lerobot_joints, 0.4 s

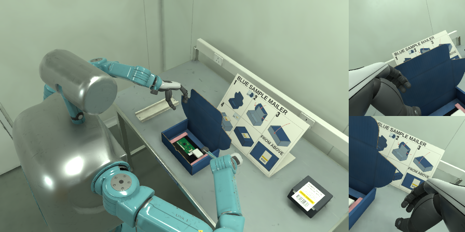R joints 87 71 -92 122 54 -50 76, 489 -250 164, 1 33 -94, 99 -10 -2, 24, tips 15 27 124, 21 66 125, 4 66 125. L joints 75 40 -64 125 42 -78 82, 501 71 258, 14 -38 -91, -99 1 -15, 43, tips 15 -18 124, 21 -76 125, 4 -76 125. Torso joints 313. Base. Camera -35 -616 1093, 41 55 -72, 80 -59 0
{"right_j1.pos": 86.8, "right_j2.pos": 70.6, "right_j3.pos": -92.0, "right_j4.pos": 121.5, "right_j5.pos": 53.8, "right_j6.pos": -50.4, "right_j7.pos": 75.7, "right_grip.pos": 25, "right_thumb_x.pos": 14.7, "right_thumb_y.pos": 27.0, "right_thumb_z.pos": 124.1, "right_index_x.pos": 20.9, "right_index_y.pos": 65.8, "right_index_z.pos": 125.3, "right_middle_x.pos": 4.2, "right_middle_y.pos": 66.0, "right_middle_z.pos": 125.2, "left_j1.pos": 74.6, "left_j2.pos": 40.5, "left_j3.pos": -64.1, "left_j4.pos": 125.0, "left_j5.pos": 41.6, "left_j6.pos": -77.7, "left_j7.pos": 82.3, "left_grip.pos": 45, "left_thumb_x.pos": 14.6, "left_thumb_y.pos": -17.6, "left_thumb_z.pos": 124.3, "left_index_x.pos": 21.0, "left_index_y.pos": -75.9, "left_index_z.pos": 125.3, "left_middle_x.pos": 3.9, "left_middle_y.pos": -76.1, "left_middle_z.pos": 125.2, "t1.pos": 313.4, "forward.pos": 0.0, "left.pos": 0.0, "turn_left.pos": 0.0}

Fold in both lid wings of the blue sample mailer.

{"right_j1.pos": 85.4, "right_j2.pos": 73.3, "right_j3.pos": -90.1, "right_j4.pos": 115.3, "right_j5.pos": 73.1, "right_j6.pos": -32.8, "right_j7.pos": 62.9, "right_grip.pos": 25, "right_thumb_x.pos": 14.8, "right_thumb_y.pos": 26.9, "right_thumb_z.pos": 124.1, "right_index_x.pos": 20.9, "right_index_y.pos": 66.0, "right_index_z.pos": 125.3, "right_middle_x.pos": 4.2, "right_middle_y.pos": 65.9, "right_middle_z.pos": 125.2, "left_j1.pos": 76.3, "left_j2.pos": 37.0, "left_j3.pos": -59.0, "left_j4.pos": 120.2, "left_j5.pos": 42.7, "left_j6.pos": -71.1, "left_j7.pos": 82.5, "left_grip.pos": 45, "left_thumb_x.pos": 14.7, "left_thumb_y.pos": -18.2, "left_thumb_z.pos": 124.3, "left_index_x.pos": 20.9, "left_index_y.pos": -75.9, "left_index_z.pos": 125.3, "left_middle_x.pos": 3.9, "left_middle_y.pos": -76.0, "left_middle_z.pos": 125.2, "t1.pos": 314.1, "forward.pos": 0.1, "left.pos": 0.1, "turn_left.pos": 0.0}
